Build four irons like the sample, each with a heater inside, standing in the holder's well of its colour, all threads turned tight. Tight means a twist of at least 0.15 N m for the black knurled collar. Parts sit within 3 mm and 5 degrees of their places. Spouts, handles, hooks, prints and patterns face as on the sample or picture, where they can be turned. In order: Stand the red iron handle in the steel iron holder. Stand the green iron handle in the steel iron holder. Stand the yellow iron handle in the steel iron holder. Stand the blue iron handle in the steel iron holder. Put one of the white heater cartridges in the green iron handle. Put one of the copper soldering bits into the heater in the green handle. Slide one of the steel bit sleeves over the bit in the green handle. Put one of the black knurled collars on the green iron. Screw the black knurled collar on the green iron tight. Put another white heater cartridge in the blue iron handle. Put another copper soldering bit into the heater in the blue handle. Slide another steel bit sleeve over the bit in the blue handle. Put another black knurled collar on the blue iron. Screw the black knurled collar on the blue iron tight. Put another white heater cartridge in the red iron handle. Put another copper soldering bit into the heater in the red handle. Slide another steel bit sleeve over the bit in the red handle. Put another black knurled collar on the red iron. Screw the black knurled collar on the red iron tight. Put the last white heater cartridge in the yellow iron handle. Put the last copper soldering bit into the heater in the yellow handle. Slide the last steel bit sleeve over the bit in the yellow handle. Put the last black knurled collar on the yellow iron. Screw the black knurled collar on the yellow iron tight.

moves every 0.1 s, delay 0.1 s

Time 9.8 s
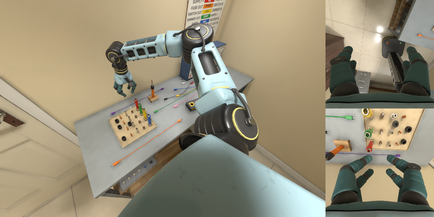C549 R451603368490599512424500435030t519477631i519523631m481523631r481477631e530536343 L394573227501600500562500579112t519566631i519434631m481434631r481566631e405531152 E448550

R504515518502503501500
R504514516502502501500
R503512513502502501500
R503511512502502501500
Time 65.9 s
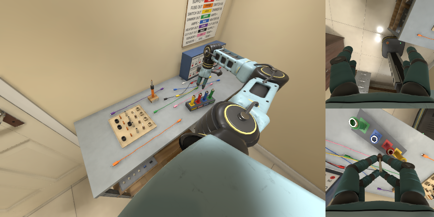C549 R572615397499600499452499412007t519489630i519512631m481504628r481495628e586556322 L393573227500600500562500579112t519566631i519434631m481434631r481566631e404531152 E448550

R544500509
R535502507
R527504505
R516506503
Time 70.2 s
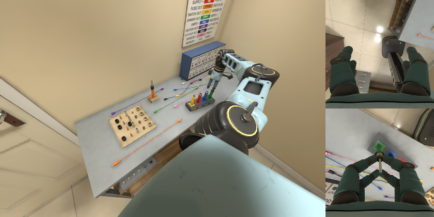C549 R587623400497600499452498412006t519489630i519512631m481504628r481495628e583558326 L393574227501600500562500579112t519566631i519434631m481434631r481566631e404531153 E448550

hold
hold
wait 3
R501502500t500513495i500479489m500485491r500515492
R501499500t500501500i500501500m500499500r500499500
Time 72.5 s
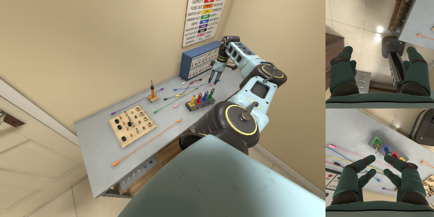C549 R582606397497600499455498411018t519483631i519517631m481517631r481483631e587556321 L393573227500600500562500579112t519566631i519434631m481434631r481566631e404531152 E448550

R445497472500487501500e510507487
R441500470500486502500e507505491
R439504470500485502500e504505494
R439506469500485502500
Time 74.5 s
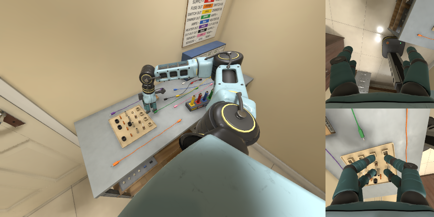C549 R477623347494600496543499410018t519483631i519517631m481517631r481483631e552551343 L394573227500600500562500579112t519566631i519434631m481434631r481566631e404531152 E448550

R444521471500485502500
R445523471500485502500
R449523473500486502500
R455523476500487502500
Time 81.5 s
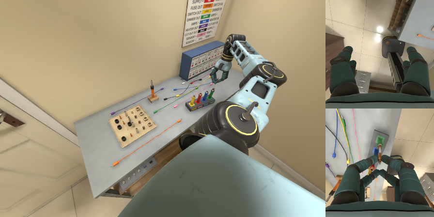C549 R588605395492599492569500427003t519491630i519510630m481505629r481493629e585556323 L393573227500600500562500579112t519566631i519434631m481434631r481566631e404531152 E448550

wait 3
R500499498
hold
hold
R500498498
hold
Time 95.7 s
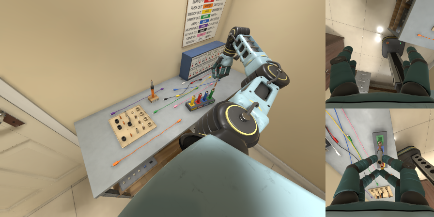C549 R587598396491600498533501406006t519489630i519512630m481506628r481494628e586555322 L393573227500600500562500579112t519566631i519434631m481434631r481566631e404531152 E448550

R501502499
R500504499
R500507499
R500511498
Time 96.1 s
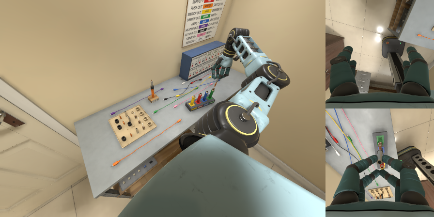C549 R587599396491600498533501406006t519489630i519512630m481506628r481494628e586555322 L393573227500600500562500579112t519566631i519434631m481434631r481566631e404531152 E448550

R501516498
R501520498
R501523498
R500523499t500506498i500491497m500495498r500505498
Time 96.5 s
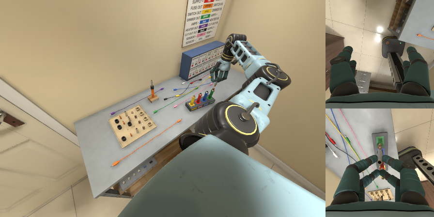C549 R587607396491600498533501406006t519489630i519512630m481506628r481494628e587556321 L393573227500600500562500579112t519566631i519434631m481434631r481566631e404531152 E448550

R500520499t500502499i500497499m500498499r500502499
R500515499t500499500i500501500m500501500r500499500
R500509498t500497500i500503500m500503500r500497500
R500503498t500495500i500504500m500505500r500496500
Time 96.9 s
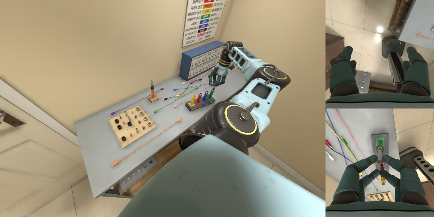C549 R587613396491600498533501406010t519487631i519514631m481508629r481492629e587557321 L393573227500600500562500579112t519566631i519434631m481434631r481566631e404531152 E448550

Rm500504500r500496500
Rm500505501r500495501
Rt500498500m500505502r500494502
Ri500501500m500505502r500495502
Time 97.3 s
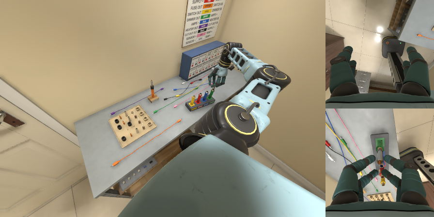C549 R587613396491600498533501406017t519483631i519517631m481513629r481487629e587557321 L393573227500600500562500579112t519566631i519434631m481434631r481566631e404531152 E448550

R500495499m500504502r500496502
R500490499t500494500i500507500m500509501r500491501
R500483499t500493501i500508501m500509501r500491501
R498477497
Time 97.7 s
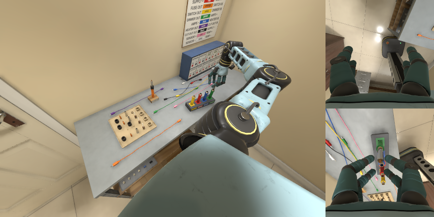C549 R587610396491600498533501406027t519478631i519521631m481521631r481479631e587556321 L393573227500600500562500579112t519566631i519434631m481434631r481566631e404531152 E448550

R489477494500498500500t500497500m500504500r500496500e502502498
R479481489500496500500
R466488484499493501500i500501500
R456494480499491501500
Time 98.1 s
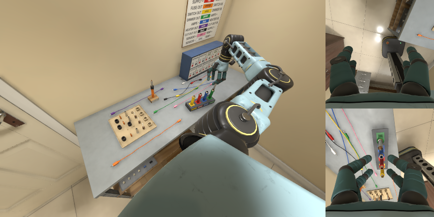C549 R580604393491600498537501407033t519475631i519525631m481525631r481475631e589557318 L393573227500600500562500579112t519566631i519434631m481434631r481566631e404531152 E448550

R447498476499489502500
R443502474499488502500e505505492
R442505473498488502500e502506496
R441507473498488503500
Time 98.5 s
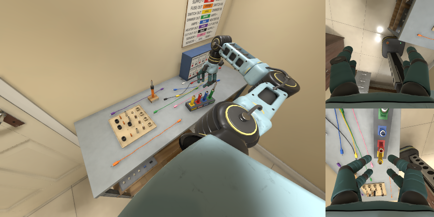C549 R561604385491600496550501413034t519475631i519525631m481525631r481475631e591559316 L393573227500600500562500579112t519566631i519434631m481434631r481566631e404531153 E448550

R441508474498488503500
R441509474498487503500
R441510474498487502500
R442511473498488502500
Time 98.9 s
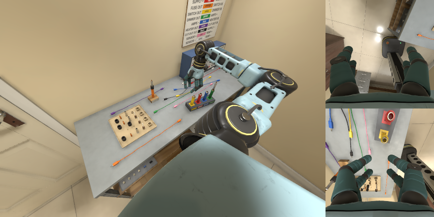C549 R539607376490599493563501422034t519475631i519525631m481525631r481475631e589558318 L393573227500600500562500579112t519566631i519434631m481434631r481566631e404531152 E448550

R442512474498488502500e486498517
R442512474498487502500
R442513474498487502500
R442514474498487502500
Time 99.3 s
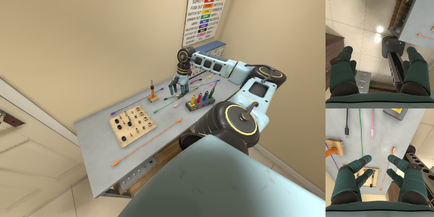C549 R519612367490599489574500433034t519475631i519525631m481525631r481475631e583556325 L393573227500600500562500579112t519566631i519434631m481434631r481566631e404531152 E448550

R442515474498488502500
R441515474498488502500
R442515474498488502500
R442516474498487502500
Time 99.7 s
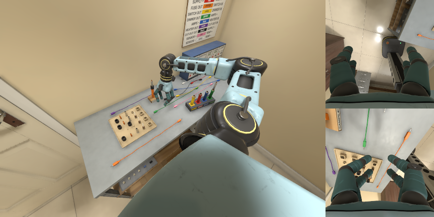C549 R498617358491599485584499445034t519475631i519525631m481525631r481475631e572553334 L394573227500600500562500579112t519566631i519434631m481434631r481566631e404531152 E448550

R442516475498487502500
R442517475498488502500e448493522 Le500499501
R443518475498488502500
R443519475498488502500
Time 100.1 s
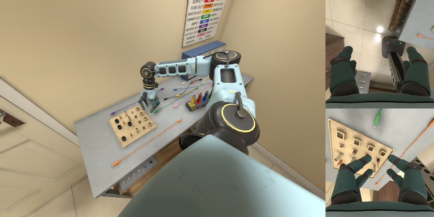C549 R477623349493598481591499459034t519475631i519525631m481525631r481475631e554551343 L394573227500600500562500579112t519566631i519434631m481434631r481566631e405531152 E448550

R443519475498487502500
R443520476499487502500
R444521476499488502500
R445523477499488501500
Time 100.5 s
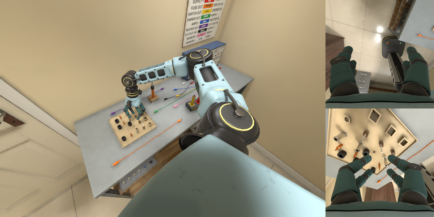C549 R457630341495597478597499474034t519475631i519525631m481525631r481475631e532553345 L394573227500600500562500579112t519566631i519434631m481434631r481566631e405531152 E448550

R450523478498489501500
R454523480499490501500
R461522483499492502500
R469522486499493502500
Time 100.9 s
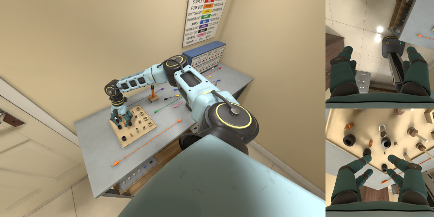C549 R440639334498597476599499487034t519475631i519525631m481525631r481475631e513559341 L394573227500600500562500579112t519566631i519434631m481434631r481566631e405531152 E448550

R479521490
R488520494500498501500
R495516497
R499511499
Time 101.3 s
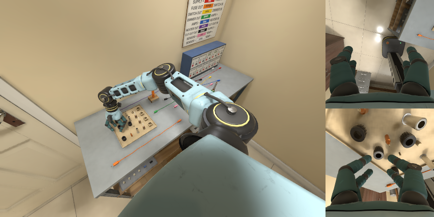C549 R434646331498597475600499491034t519475631i519525631m481525631r481475631e505563337 L394573227500600500562500579112t519566631i519434631m481434631r481566631e405531152 E448550

R500506500
hold
hold
hold
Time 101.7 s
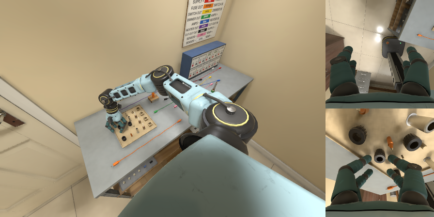C549 R433647331498597475600500491034t519475631i519525631m481525631r481475631e505564337 L394573227501600500562500579112t519566631i519434631m481434631r481566631e405531152 E448550

hold
hold
R502499500
R502499501
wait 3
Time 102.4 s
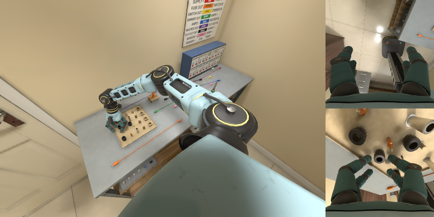C549 R434647332498597475600500491034t519475631i519525631m481525631r481475631e505564337 L394573227501600500562500579112t519566631i519434631m481434631r481566631e405531152 E448550

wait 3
R501501500t500512500i500488500m500489500r500512500
R501502500t500503499i500493498m500494498r500506498
R501502500t500503500i500495500m500496500r500504500
Rm500495500r500505500
Rt500499501m500497501r500503501
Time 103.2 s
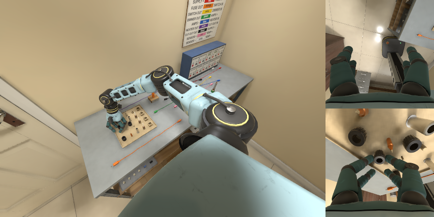C549 R434648332498597475600500491022t519480631i519518631m481519631r481482631e505565337 L394573227501600500562500579112t519566631i519434631m481434631r481566631e405531152 E448550

Rt500499500m500496500r500504500
R501496500t500505499i500492498m500494498r500506498
R501491500t500512496i500483494m500486494r500514494
R505483501500499500500t500516494i500476489m500480490r500520490e504489504
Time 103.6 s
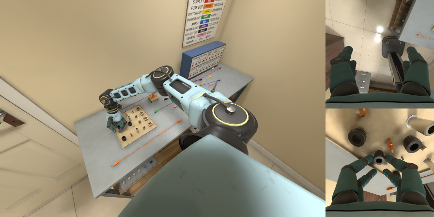C549 R434648332498597475600500491019t519481631i519517631m481513630r481488630e505564337 L394573227501600500562500579112t519566631i519434631m481434631r481566631e405531152 E448550

R511477503500498500500e509483507
R522472508500495500500t500515494i500477489m500488494r500512494e521481511
R534471512500493500500
R546472516500490500500
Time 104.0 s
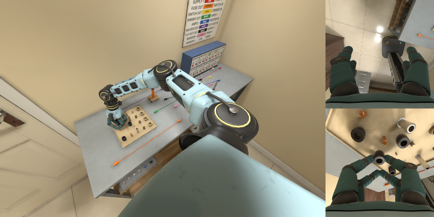C549 R438640334499597475600500495017t519483630i519516631m481506627r481495627e513558341 L394573227501600500562500579112t519566631i519434631m481434631r481566631e405531152 E448550

R554474520500489500500
R559475522499488499500
R560477522499487499500
R561478522499487499500
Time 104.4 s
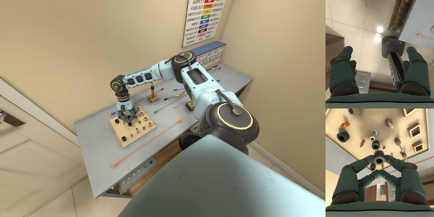C549 R457630341501597475600501508017t519483630i519516631m481506627r481495627e531553345 L394574227501600500562500579112t519566631i519434631m481434631r481566631e405531152 E448550

R561479522500487499500
R561481523500487499500
R561482523500487499500
R562482523500487499500
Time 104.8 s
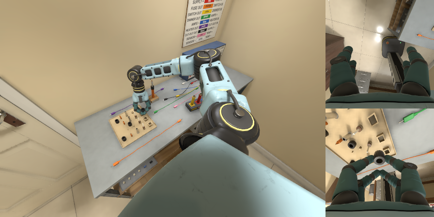C549 R479623349505597476597501524017t519483630i519516631m481506627r481495627e550552343 L394574227501600500562500579112t519566631i519434631m481434631r481566631e405531152 E448550

R562482523499487499500
R562483523499487499500
R562484523500487499500
R562484523500487498500
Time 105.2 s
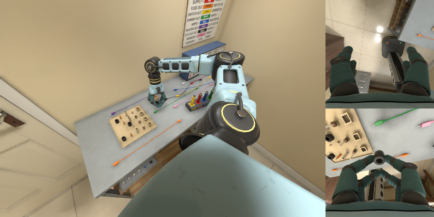C549 R500617358509597477592501539017t519483630i519516631m481506627r481495627e566552337 L394573227501600500562500579112t519566631i519434631m481434631r481566631e405531152 E448550

R562484523500487498500
R562485523500487499500
R562485523500488499500e525507481
R562486523500488499500e520509482
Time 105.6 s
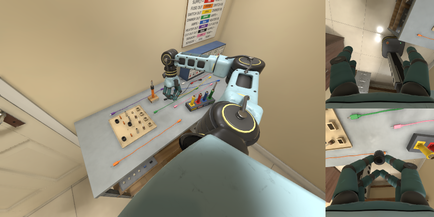C549 R523611366512597479585501553017t519483630i519516631m481506627r481495627e577554330 L394573227501600500562500579112t519566631i519434631m481434631r481566631e404531152 E448550

R562486523500487499500e518509484
R562486524500487499500
R563487524500487499500
R563487523500487498500
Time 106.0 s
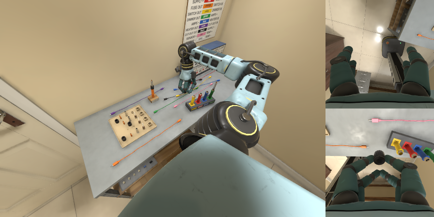C549 R544606375515597481575501566017t519483630i519516631m481506627r481495627e583556325 L393573227500600500562500579112t519566631i519434631m481434631r481566631e404531152 E448550

R563487523501487498500
R562488523501487499500
R562488523501488499500e502499498
R560490523500488499500e498500501
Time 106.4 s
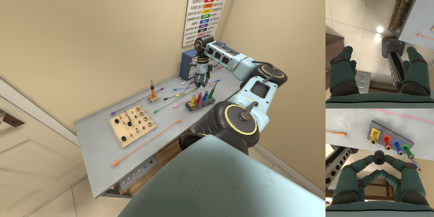C549 R567602384518597484564501577017t519483630i519516631m481506627r481495627e586556322 L393573227500600500562500579112t519566631i519434631m481434631r481566631e404531152 E448550

R557491521500488498500
R550493519500489498500
R544495516501491499500
R535498512501493499500
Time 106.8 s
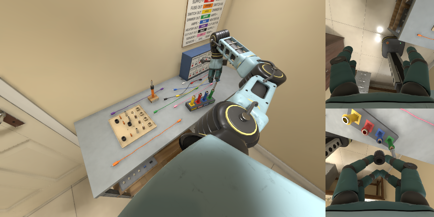C549 R586599392520597486553501585017t519483630i519516631m481506627r481495627e583555325 L393573227500600500562500579112t519566631i519434631m481434631r481566631e404531152 E448550

R528501509
R517503506
R509505502501499499500
hold
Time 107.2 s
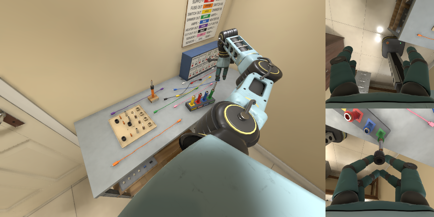C549 R595600396521597487549501587017t519483630i519516631m481506627r481495627e582554326 L393573227500600500562500579112t519566631i519434631m481434631r481566631e404531152 E448550

hold
hold
R500499499
hold
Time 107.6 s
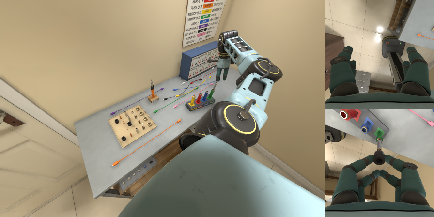C549 R595601396522597488548500588017t519483630i519516631m481506627r481495627e582554326 L393573227500600500562500579112t519566631i519434631m481434631r481566631e404531152 E448550

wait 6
R500499498
R499499497
hold
R500499498t500514495i500476488
hold
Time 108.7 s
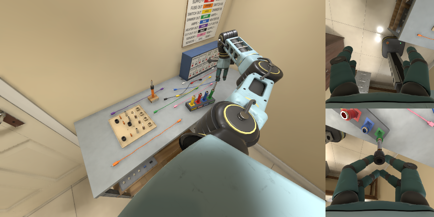C549 R595601395522597488548500588017t519483630i519516631m481506627r481495627e582554326 L393573227500600500562500579112t519566631i519434631m481434631r481566631e404531152 E448550

hold
R501500499500500499500
R502501499501500499500
R501503499
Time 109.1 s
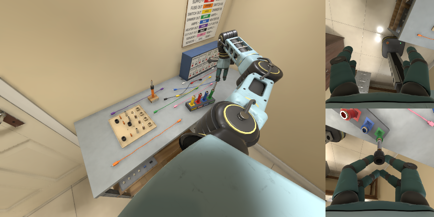C549 R595601396523597488548500588017t519483630i519516631m481506627r481495627e582554326 L393573227500600500562500579112t519566631i519434631m481434631r481566631e404531152 E448550

R501505498
R500508498
R500509498
R500510499
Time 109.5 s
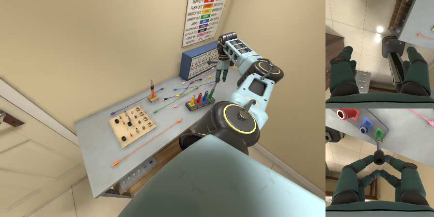C549 R596604396523597489548499587017t519483630i519516631m481506627r481495627e583554325 L393573227500600500562500579112t519566631i519434631m481434631r481566631e404531152 E448550

R500510499
R500510498
R500509498
R500507498
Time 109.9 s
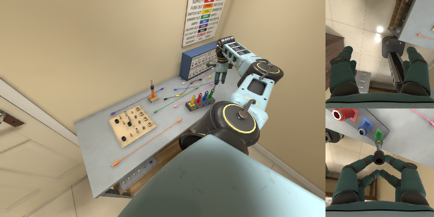C549 R596608395523597489548499588017t519483630i519516631m481506627r481495627e583555325 L393573227500600500562500579112t519566631i519434631m481434631r481566631e404531152 E448550

R500506499
R500505499
R500505499
R500504499
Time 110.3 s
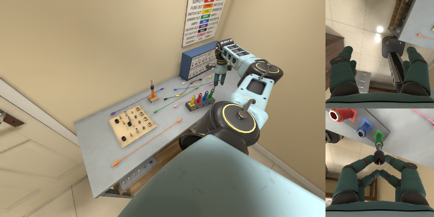C549 R596611396523597489548499588017t519483630i519516631m481506627r481495627e583555325 L393573227500600500562500579112t519566631i519434631m481434631r481566631e404531152 E448550

R500503499
hold
R501500498
hold
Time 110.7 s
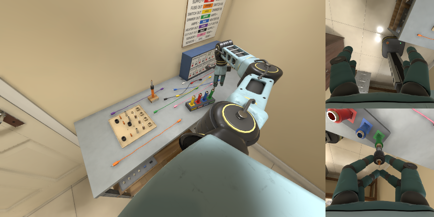C549 R596612396523597489548499588017t519483630i519516631m481506627r481495627e583555325 L393573227500600500562500579112t519566631i519434631m481434631r481566631e404531152 E448550

hold
hold
R500503499
R500506499
